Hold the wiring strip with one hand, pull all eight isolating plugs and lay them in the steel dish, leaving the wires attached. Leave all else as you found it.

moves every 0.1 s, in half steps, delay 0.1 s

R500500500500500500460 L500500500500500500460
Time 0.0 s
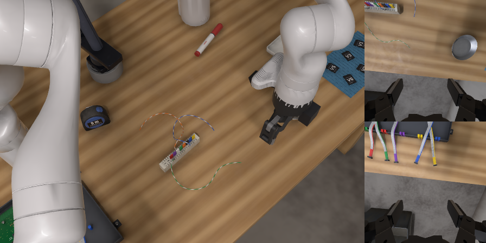C562 R463689250500600500568500573085e448591325 L542701346500600500568500573085e536589417

R500502508501494498460 L496500501500494500460
R502504521504486495460 L489502503499486502460
R504508543507474490460e461470503 L475504507497474503460
R502514563511460484467e426450495 L466506511496460505460
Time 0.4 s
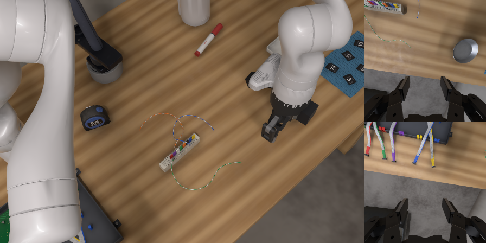C562 R463690255504600504559495580047e444588326 L539702346499600499559501581045e534588418

R504518578510452480500e407442491 L456506514496452505464e463478512
R505520589511450478500e404448492 L454508515496450505500e445474509
R504520591509452478500e409458489 L450508514496452507500e438474504
R503520589507456477500e416468487 L452508515498454508500e440478505
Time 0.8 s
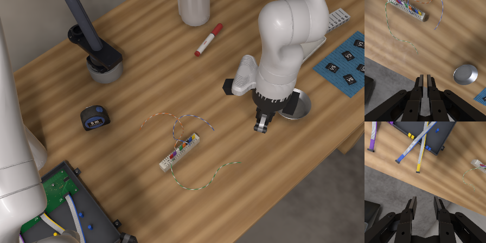C562 R464695274516597515524481595036e424577324 L529704350495600496525505597007e523582419

R505522587505456476500e427476484 L452510515498454508500e443482504
R504526585503458476500e437484481 L454512515498456508500e445486502
R504526578503460476500e444490477 L459510513500458508500e457488504
R504526576501462475500e450496470 L459510513500460508500
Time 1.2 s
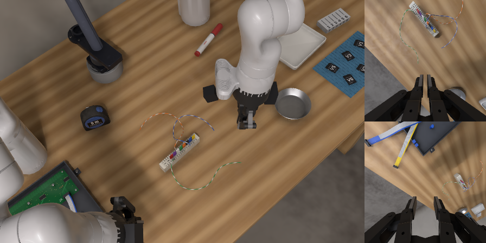C562 R465701293527593525487478597036e410573319 L519706353491599492490507599007e512579420

R503528572501466475500e456500466 L459512513500462508500
R503528568501468475500e462506459 L461514511500464508500
R502530563501468475500e465512450 L464512510500464506500
R502534563499470475500e466518438 L463514512500464506500
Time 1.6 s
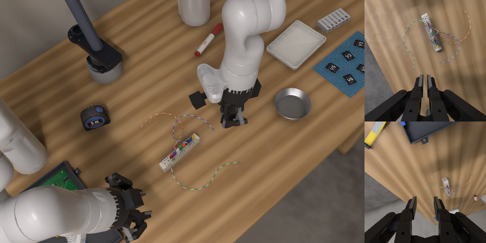C562 R466707308536587533458483589036e401574311 L510709355489599490461505592007e507578421

R501538565499472475500e465528423 L463516512500466508500
R503542566499472475500e462544403 L463520512502468509500
R504542564499476477500e465556393 L463520512500472506500
R504542557498482480500e473568394 L466520511500476506500
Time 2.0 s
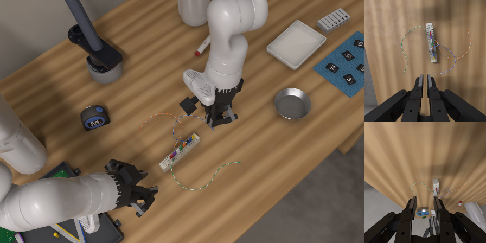C562 R467716323543581540438494578036e394583292 L502713358486598487440502580007e503577421

R502542551498486485500 L470518510501482504500
R500540542500494492500 L474518509501490502500
R500534534501498496500 L479518508499494502500
R499524523 L486512504
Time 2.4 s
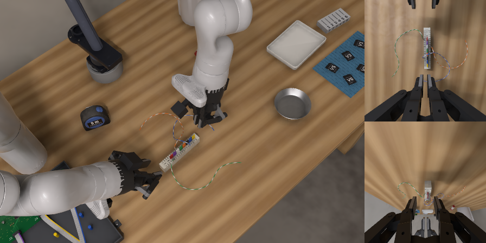C562 R467724333546578543432500573036e393598273 L496717360485598486432500573007e502578420

R500516513 L491508502
hold
hold
R500500500
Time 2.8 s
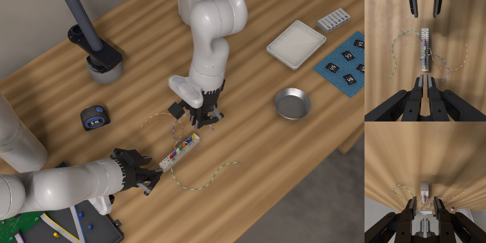C562 R467726334546578543432500573036e393603269 L495719360485598486432500573007e501578419

hold
R499506502500500500491
R503520503
R508532507
R515538513500498500500
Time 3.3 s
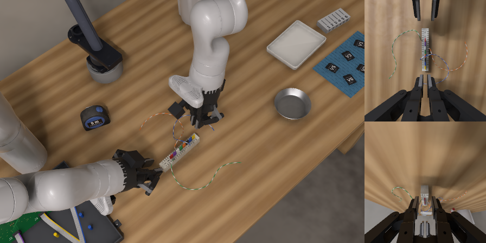C562 R468731335546578543432500573027e395610263 L495718360485598486432500573007e501578419

R520536518
R525522522
R526510525
R521506521
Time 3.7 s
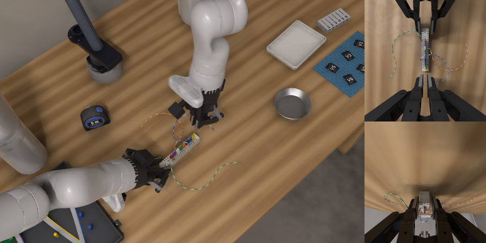C562 R473736340546578544431500572027e403621258 L495718360485598486432500573007e501578419

R516502515
R508500509
hold
R499500502
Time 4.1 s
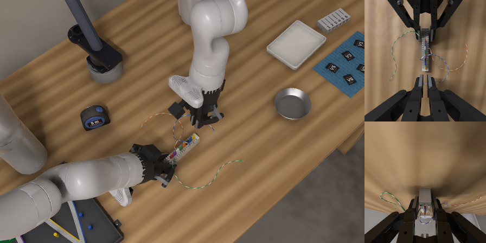C562 R475736342546578543431500572027e406623257 L495718360485598486432500573007e501578419

hold
R500500500500500500473
hold
hold
hold
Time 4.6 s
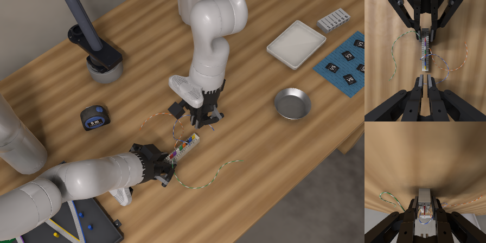C562 R475736342546578543431500573021e406623257 L495718360485598486432500573007e501578419

hold
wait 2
R501502498
R501508498499500502500
R501512498
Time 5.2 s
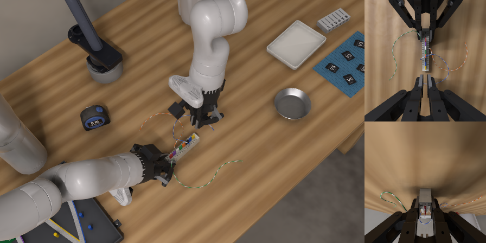C562 R475736342545578544431500572019e406623257 L495718360485598486432500573007e501578419

R499518498497502503500
R499520496
hold
hold
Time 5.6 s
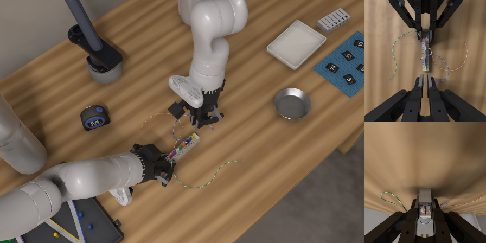C562 R476737342546578543431500573019e406623257 L495718360485598486432500573007e501578419

L491508495
L484520489
L484532489
L492538491
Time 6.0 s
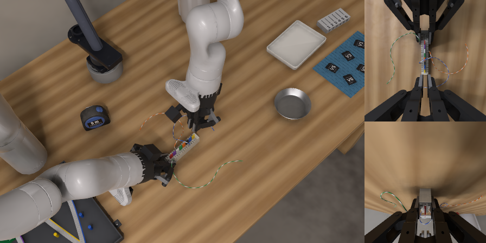C562 R476737342546578543431500573019e406624257 L493722358485598486432500573007e501580415

L495538496
L499530498
L500522500
L499520502
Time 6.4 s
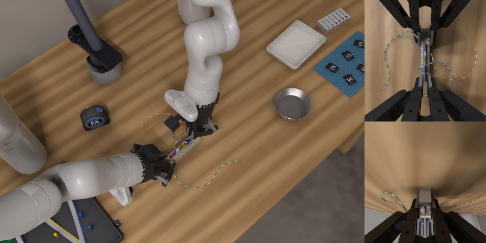C562 R476737342546578543431500573019e406624257 L492729358485598486432500573007e502584410

hold
L500504500
hold
hold
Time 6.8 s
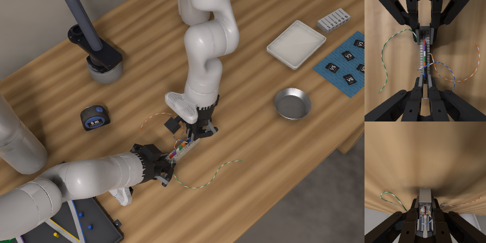C562 R476737342546578543431500573019e406623257 L492731358485598486432500573007e503585409

L500500500500500500492
hold
hold
hold
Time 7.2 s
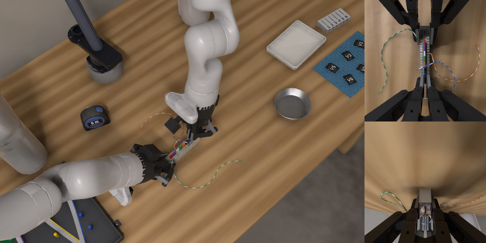C562 R476737342546578543431500572019e406623257 L492731357485598486432500573001e503585409

hold
hold
L500498500
L501494498
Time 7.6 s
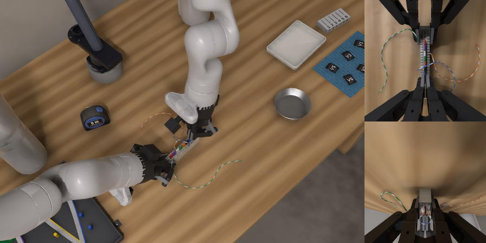C562 R476737342546578543431500572019e406623257 L492731358485598486432500573001e503585409

L501490498
L501482496
L501476496
L501474496
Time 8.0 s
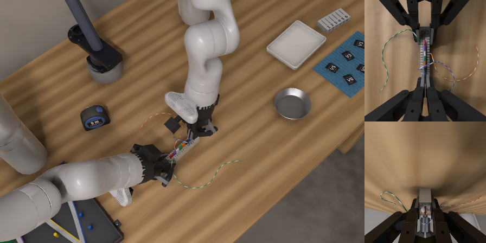C562 R476737342546577544431500573019e406624257 L492729357485598486432500573001e502584409

L500480500498500499500
L501486504500500500500
L501484502
L499486502502500501500
